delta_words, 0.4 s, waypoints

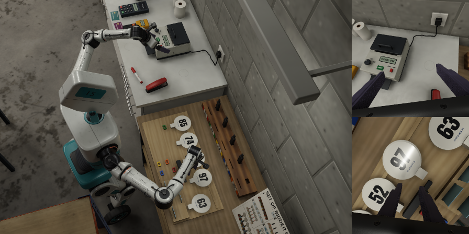R 169 1990 737, 2 100 -1, -73 1 -68, 42. L -22 1697 1415, 48 79 39, 63 0 -78, 128. Base. Camera 2058, 4 88 48, 100 -4 0

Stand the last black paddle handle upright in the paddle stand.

R left 45 down 4 near 10 tipaway 1 cw 24 tipleft 1 L right 0 B500500500
